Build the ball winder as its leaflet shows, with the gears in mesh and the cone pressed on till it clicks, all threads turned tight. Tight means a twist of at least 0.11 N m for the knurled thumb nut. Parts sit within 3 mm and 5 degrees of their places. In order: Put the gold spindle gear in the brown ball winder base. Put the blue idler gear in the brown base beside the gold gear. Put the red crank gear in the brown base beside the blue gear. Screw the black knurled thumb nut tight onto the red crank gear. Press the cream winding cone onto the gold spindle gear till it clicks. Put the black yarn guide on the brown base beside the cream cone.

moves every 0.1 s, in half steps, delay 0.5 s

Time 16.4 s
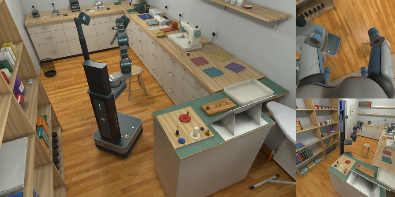C539 R420721766463593504573526564160t500407658i593500658m500593658r407500658e438690706

B541496420
B541496418
B542496419
B542496419
R502500500 B542496417
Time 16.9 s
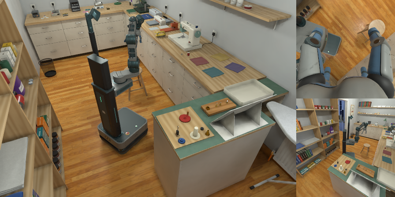C539 R458721773466593515588526539160t500407658i593500658m500593658r407500658e458690710

B543496417
B543496417
B543496416
B543496416
B542496417
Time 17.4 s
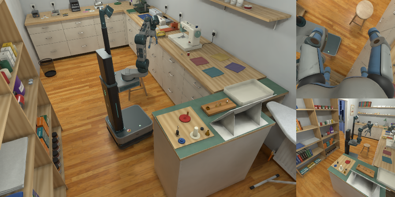C539 R501721767473593525596526509160t500407658i593500658m500593658r407500658e480690707

B542496417
B542496418
B542496419
B541496420
B540496421
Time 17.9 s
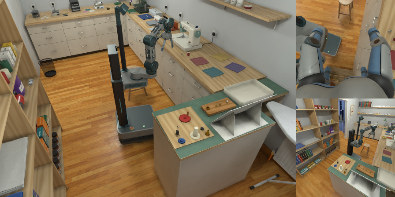C539 R541721747482593533594526477160t500407658i593500658m500593658r407500658e502690698

B539496423
B539496426
B538496428
B537496431
B536497433
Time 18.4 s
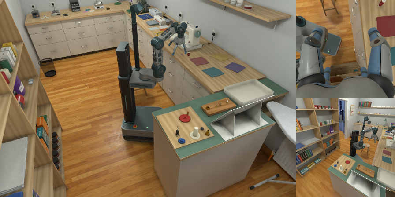C539 R571721716494593537581526448160t500407658i593500658m500593658r407500658e518690682

B535497437
B534497438
B533497440
B531498444
B530498447
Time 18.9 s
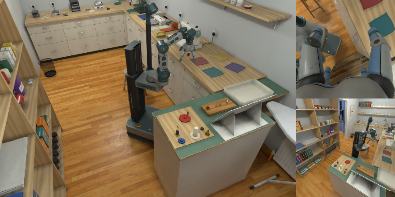C539 R589721679505593537561526426160t500407658i593500658m500593658r407500658e528690662

B529498449
R500500500 B527498451
B525498455
B524499459
B523499463
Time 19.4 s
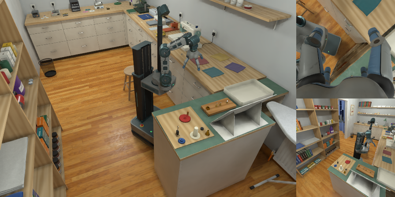C539 R594721644515593534540526412160t500407658i593500658m500593658r407500658e531690644

B521499464
B519499466
B517499469
B515499472
B514499475
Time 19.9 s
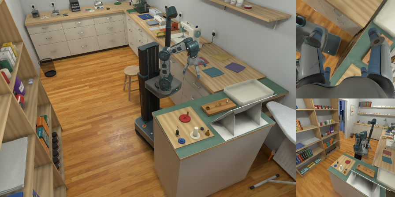C539 R592721616522593530520526406160t500407658i593500658m500593658r407500658e530690629

B512499478
R502500500 B510500481
B508500484
B507500487
B505500490
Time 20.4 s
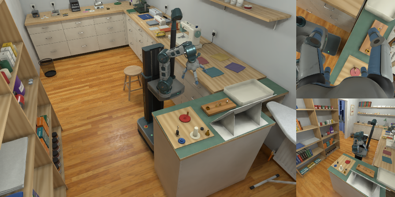C539 R587721597526593527507526404160t500407658i593500658m500593658r407500658e528690619

B503500493
hold
hold
B500500500
R500494500
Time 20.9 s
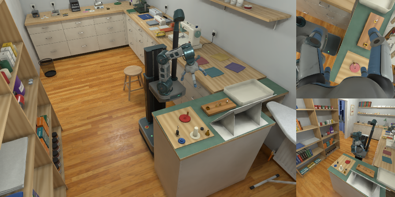C539 R585721588527593525500526403160t500407658i593500658m500593658r407500658e527690614

R500480500e500482500
R500464500e500464500
R500452500e500454500
R500448500e500456500
R500452500e500458500
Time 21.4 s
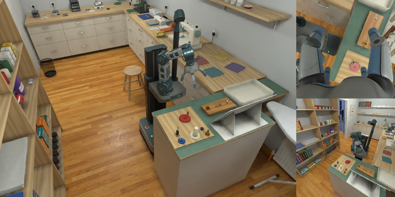C539 R584721587528593525499526403160t500407658i593500658m500593658r407500658e527690613

R500462500e500458500
R500476500e500462500
hold
hold
hold
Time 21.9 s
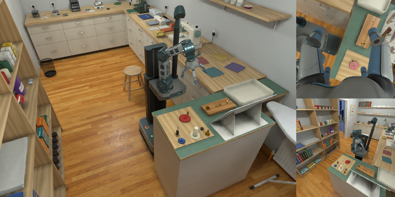C539 R584711587528593525499526403160t500407658i593500658m500593658r407500658e527682613

hold
hold
R504510486494496499500t500511500i490500500m500490500r510500500
R507520471486492498500t500512500i488500500m500488500r512500500
R511532453480486496500t500511500i489500500m500489500r511500500
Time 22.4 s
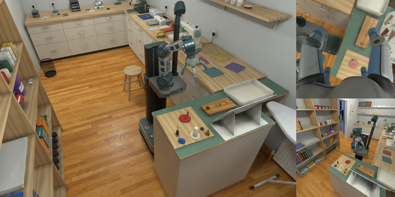C539 R584706587528593525499526403160t500407658i593500658m500593658r407500658e527675613

R512538445474484495500t500511499i490500499m500490499r510500499
R507530456480488498500t500511500i490500500m500490500r510500500
R503518474488494499500t500511500i489500500m500489500r511500500
R502510484492496499500t500512500i489500500m500489500r511500500
R504510486492496499500t500511500i489500500m500489500r511500500e518500500
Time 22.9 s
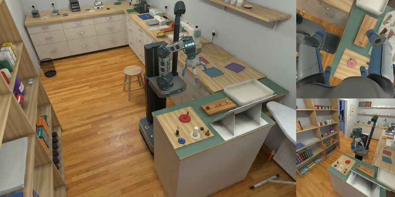C539 R585708584528594521502522402150t500416658i585500658m500585658r415500658e528675613

R504510486494496501500t500511500i489500500m500489500r511500500e525500507
R506510481494496501500t500512500i489500500m500489500r511500500e540500517
R504510482494496499500t500512500i489500500m500489500r511500500e555500528
R505512489494496499500t500512500i488500500m500488500r512500500e563500535
R505512490494496501500t500512500i488500500m500488500r512500500e567500534
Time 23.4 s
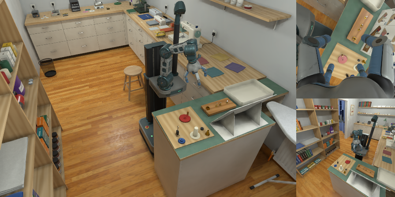C539 R587714574529595510512507401117t500433658i569500658m500569658r431500658e533675610

R503512488494496501500t500513500i488500500m500488500r512500500e567500528
R504512482492496501500t500513500i487500500m500487500r513500500e576500522
R504514482492496503500t500513500i487500500m500487500r513500500e585500517
R508514481492494503500t500506500i487500500m500487500r513500500e585500509
R506514481492494501500t500503499i495500499m500495499r505500499e578504503
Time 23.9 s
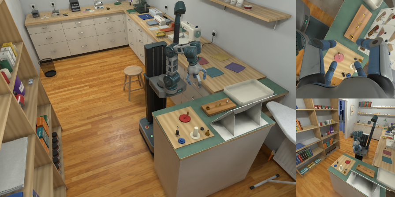C539 R588717569530595506516501401081t500452658i553500658m500553658r447500658e545675615

R504514480492494501500t500513495i482500493m500482493r518500493e567508497
R502514482492494503500t500504499i494500498m500494498r506500498e553512494
R502514480492496503500t500510495i482500492m500482492r518500492e541514490
R503518474492494501500t500495502i505500503m500505503r495500503e536522486
R509530455486488502500t500494503i506500504m500506504r494500504e537542474
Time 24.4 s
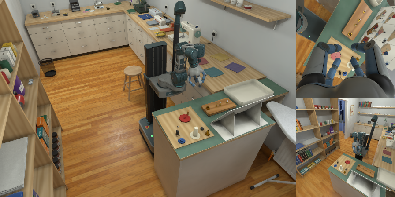C539 R589720565529596501520495402043t500471658i534500658m500534658r466500658e565675620

R513542437477482506500e536566464
R516552425475478509500e533580455
R515558419473476511500t500499500e528592449
R517560415475476511500e526596451
R520560412477474512500e522602448
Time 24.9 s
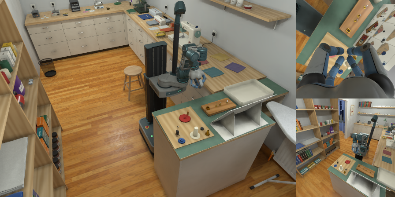C539 R590724559529596496526488404019t500480654i518500653m500518653r482500653e578678618

R520558412480474514500e522592442
R520560410486474515500e521580438
R520558408496472516500e518552430
R520556412504472517500e513532419
R517552415510474519500
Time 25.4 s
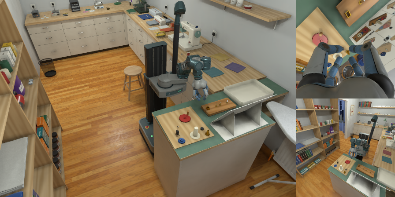C539 R594738540524596483547473416034t500473657i527500658m500527658r473500658e586699606

R517546423516476518500
R516542431516478516500
R511546437514482516500
R509550457509488509500
R505550474506492503500
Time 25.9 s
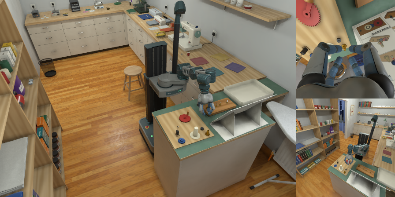C539 R599754517515597483570478432035t500473657i527500658m500527658r473500658e591714588

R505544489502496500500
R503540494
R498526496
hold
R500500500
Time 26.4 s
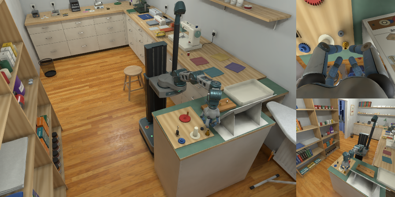C539 R602767501500600499583499445035t500473657i527500658m500527658r473500658e586711569

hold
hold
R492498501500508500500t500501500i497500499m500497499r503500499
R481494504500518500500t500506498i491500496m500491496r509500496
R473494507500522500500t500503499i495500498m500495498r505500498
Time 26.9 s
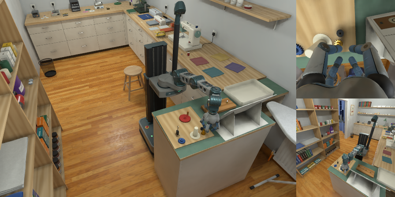C539 R602776500500600500584500446035t500473657i527500658m500527658r473500658e588720567

R467498508500522500500t500499501i502500501m500502501r498500501
R467502506500514500500
R473506507
R485506504
R494504501500500502500
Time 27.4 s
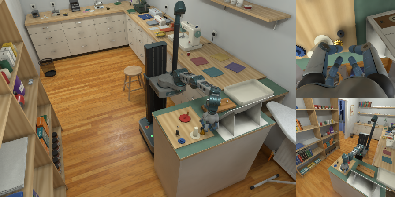C539 R601775500500600500581500441030t500475657i524500656m500524656r476500656e588719567

R498500500
hold
hold
R500514502
R500528502
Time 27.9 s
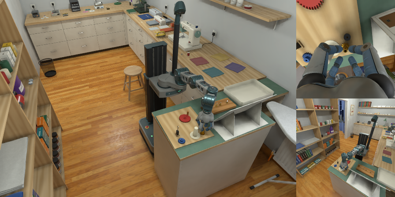C539 R594776502501600500574499433032t500474658i525500657m500525657r475500657e586720569

R500534502
R500534500
R500532500
R502526500
R500516500
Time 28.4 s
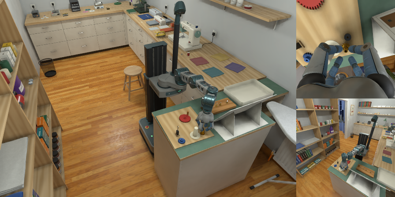C539 R593777502500600500574500433032t500474658i525500657m500525657r475500657e587721569

hold
hold
Rt500506500i495500500m500495500r505500500
hold
Rt500506500i495500500m500495500r505500500
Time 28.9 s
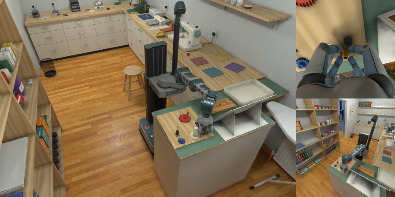C539 R594785502500600500574500433032t500474658i525500657m500525657r475500657e588729569

Rt500506500i495500500m500495500r505500500
Rt500506500i495500500m500495500r505500500
Rt500502499i495500500m500499500r505500500
Rt500504498i497500498m500496498r503500498
Rt500507496i492500495m500490495r509500495
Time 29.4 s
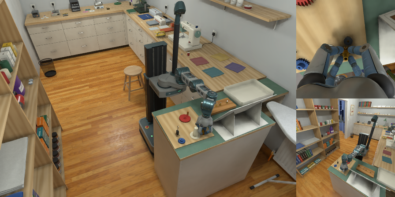C539 R594786502500600500574500433023t500480658i522500657m500522657r478500657e588730569

Rt500511494i486500492m500485492r514500492
Rt500511494i485500492m500484491r515500492
Ri486500493m500484492
hold
hold
R500486500
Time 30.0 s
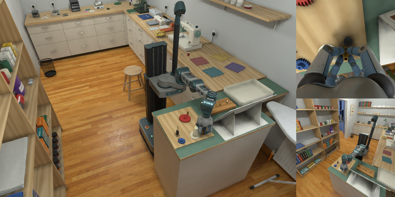C539 R593786502500600500574500433017t500483658i518500657m500519658r482500657e588730569

R500474500
R500470502
R498474502
R498482500
hold
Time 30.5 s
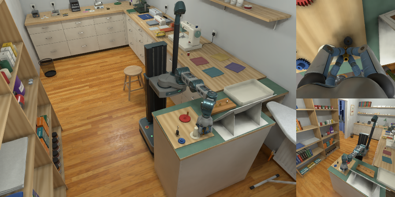C539 R594786502500600500574500433015t500484657i517500657m500519657r483500657e588730569

hold
R502500500
hold
hold
hold
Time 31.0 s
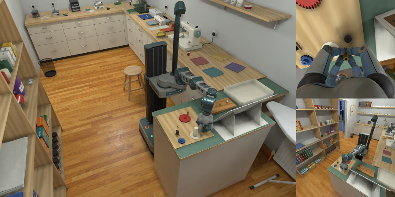C539 R593780502500600500574500433015t500484657i517500657m500519657r483500657e587724570

Re504500484
hold
Re500498482
Re497498475
hold
Re492496481
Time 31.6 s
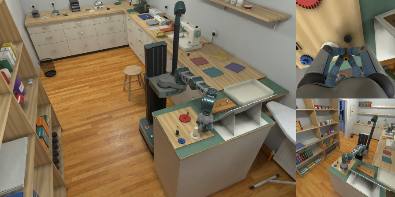C539 R594780502500600500574500433015t500484657i517500657m500519657r483500657e587724570

Rt500509496i486501493r514501493
Ri486501493r514501493e486498480
Ri486501493r515501493
Ri486501494m500483492r515501493e480498484
Ri486501493r515501492e473500485
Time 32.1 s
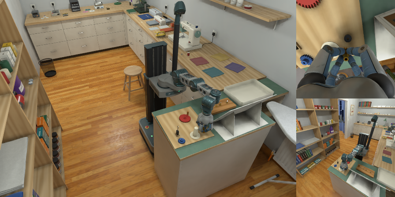C539 R594780502500600499574499433015t500484657i517500657m500519657r483500657e588724565

Ri486501493r515501492
Ri486501493r515501493e478500496
Ri486501493r514501493e470498499
Ri486501493r514501493e470500501
Ri486501493r515501492e470500503
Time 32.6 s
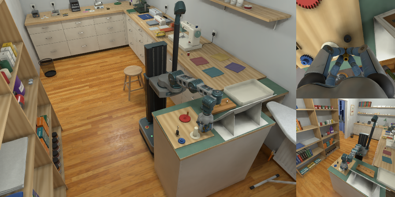C539 R594780502500600499574500433015t500484657i517500657m500519657r483500657e585724560

Ri486502493r515502492e471500505
Ri486502493r515502492e473500505
Ri486502493r514502492e473502505
Ri486502493r514502492e475504505
Ri486502493m500483491r514502492e471504507
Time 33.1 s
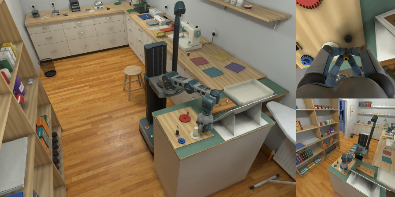C539 R593780502500600500574500433015t500484657i517500657m500519657r483500657e578724559

Ri486502493r514502493e471502507
Ri486502493r514502493e471500507
Ri486502493r514502493e475502505
R500490502i486502493r514502493e473494507
R499472506i486502493r514502493
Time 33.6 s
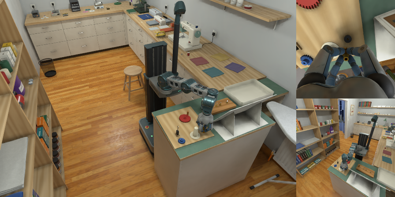C539 R594780502500600500574500433015t500484657i517500657m500519657r483500657e571724561

R502458520493504493500i486502493r514502493
R514456540483508488500i486502493r514502493
R517460560477510485500i486502493r514502493
R522464571474512483500i486502493r514502493
R531468582474514481500t500509496i486502493r514502493
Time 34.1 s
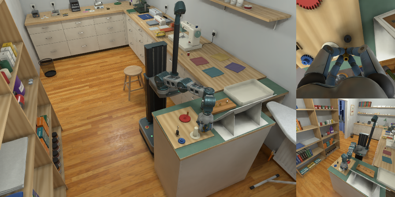C539 R593779502499600500574500433015t500484657i517500657m500519657r483500657e564723563

R542472591478516483500i486502493r514502493e487522597
R552476596483518486500i486502493r514502493e491510598
R558482597491518489500i486502493r514502493e501494587
R562486595497518492500i486502493r514502493e514484572
R564492594504518496500i486502493r514502493e524470555
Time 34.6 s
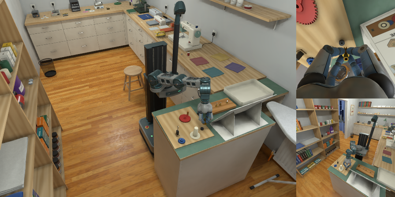C539 R598768515511598481567478429015t500484657i517500657m500519657r483500657e558723576

R566494592510520497500i486502493r514502493e530462540
R569498590516520502500i486502493r514502493
R569500586519518506500i486502492r514502493
R566502578525516509500i486502492r514502493e557446494
R561504569529516511500i486502493r514502493
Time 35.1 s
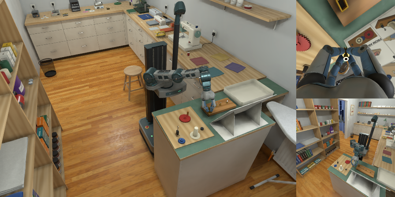C539 R612763540517593468551463422015t500484657i517500657m500519657r483500657e557725600

R554508560531514513500i486502493r514502493
R547514551527512513500i486502493r514502493
R529524533517508508500i486502493r514502493
R510526515508504503500i486502493r514502493
R502516502i486502493r514502493
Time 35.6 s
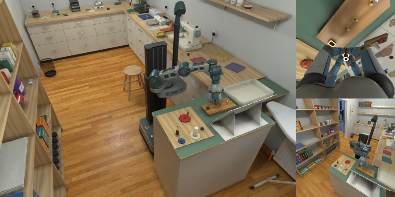C539 R629763563509598482537480409015t500484657i517500657m500519657r483500657e569713605

Ri486502493r514502493
Ri486502493r514502493
Ri486502493r514502493
Ri486502493r514502493
R500506500502500498500i486502493r514502493
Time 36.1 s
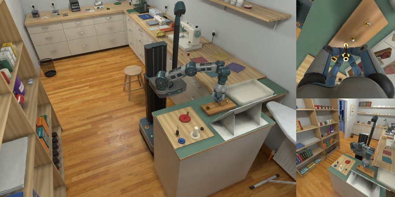C539 R637768572500600498530498405015t500484657i517500657m500519657r483500657e581711602

R500514502i486502493r514502493
R500516500502500498500i486502493r514502493
R500514500i486502493r514502493
R500510500i486502493r514502493
Ri486502493r514502493
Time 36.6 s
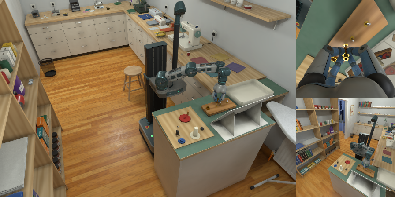C539 R638769572500600498531498405015t500484657i517500657m500519657r483500657e582712602

Ri486502493r514502493
Ri486502493r514502493
Ri486502493r514502493
R500502500i486502493r514502493
R500510500i486502493r514502493
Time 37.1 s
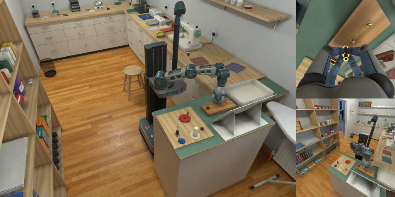C539 R638772572501600500530499405015t500484657i517500657m500519657r483500657e582717601

R500520500i486502493r514502493
R500524500i486502493r514502493
R498526500t500508497i486502493m500482491r514502493
R500524500i486502493r514502493
R500520500t500508496i486502493m500482490r514502493
Ri486502493r514502493
Ri486502493r514502493
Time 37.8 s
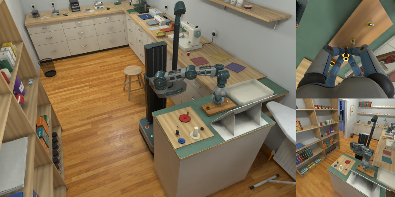C539 R638775572501600500531499405015t500484657i517500657m500519657r483500657e582719602

Ri486502493r514502493
Ri486502493r514502493
Rt500508497i487502494m500484492r513502494
R500502500t500503498i494501497m500493496r506501497
Rt500499500i501500500m500501500r499500500
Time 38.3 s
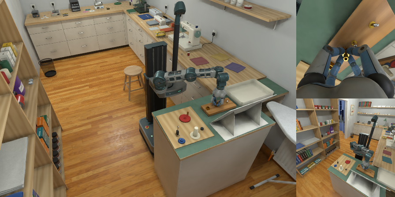C539 R638780572501600500531499405015t500484658i517500657m500518657r483500657e582724602

Rt500497500i503500500m500502500r497500500
Rt500496500i504500500m500504500r496500500
Rt500491500i508500500m500507500r492500500
Rt500493500i505500500m500506500r495500500
Rt500496500m500502500
Ri503500501
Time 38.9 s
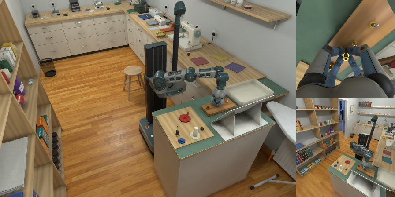C539 R638780572501600500531499405017t500483658i518500657m500519657r482500657e582724602

hold
Ri504500501
hold
hold
R500484500t500498500i507500502m500503500r497500500
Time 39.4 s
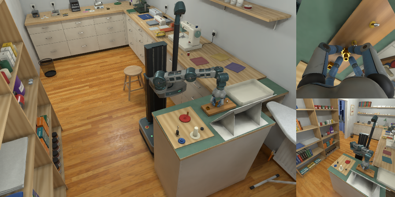C539 R638780572501600500530499405032t500474658i523500657m500525657r475500657e582725602

R500468500i508500502
R500452500i505500501m500502500
R500446500i500500499
R500450500i498500499
R500464502
R500482500
Ri499500500
R500500500
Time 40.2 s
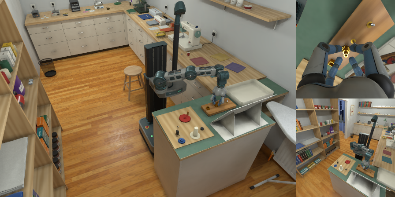C539 R638774572501600500530499405036t500472658i530500658m500528657r472500657e582719602

hold
hold
R498500498
R495498489500502502500
R489494473498504504500
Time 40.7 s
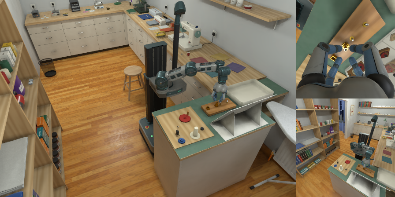C539 R638766572501600500530499405036t500472658i529500657m500528657r472500657e581711601

R481492454496508504500
R469488434496510504500
R457486419493514505500
R444482409493516507500e468456464
R432482404491518507500e458452465
R416482400491520507500e453452467
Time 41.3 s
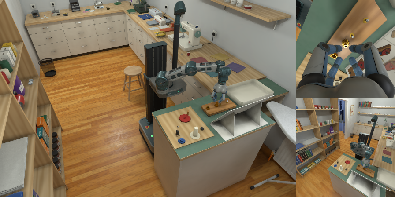C539 R636765568499600499529499404036t500472658i528500657m500528657r472500657e581709600

R408486403493522505500e447448468
R399486414494522503500e440446475
R390486425494522501500e437448485
R390486436492520499500e440450497
R399486447488516497500e442452512
